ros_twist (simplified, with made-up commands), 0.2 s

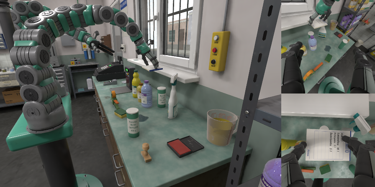R 660 -171 311, 47 -5 -88, 0 -100 6, 101, tips 0 -66 145, 12 44 147, -12 61 145. L 416 7 397, 51 -71 -49, -75 -65 16, 126, tips 0 75 145, 12 -74 147, -12 -74 147. Camera 201 -1011 464, 38 86 -34, 91 -42 -4

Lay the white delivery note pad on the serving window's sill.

right_twist: {linear: {x: 0.212, y: 0.052, z: 0.007}, angular: {x: 0.01, y: -0.06, z: -0.02}}
right_gripper: {position: 0.086}
right_thumb: {thumb_x: 0.000, thumb_y: 0.022, thumb_z: 0.004}
right_index: {index_x: 0.000, index_y: -0.013, index_z: 0.000}
right_middle: {middle_x: 0.000, middle_y: -0.006, middle_z: -0.001}
left_twist: {linear: {x: 0.000, y: 0.000, z: 0.000}, angular: {x: 0.00, y: 0.00, z: 0.00}}
left_gripper: {position: 0.126}
left_thumb: {thumb_x: 0.000, thumb_y: 0.000, thumb_z: 0.000}
left_index: {index_x: 0.000, index_y: 0.000, index_z: 0.000}
left_middle: {middle_x: 0.000, middle_y: 0.000, middle_z: 0.000}
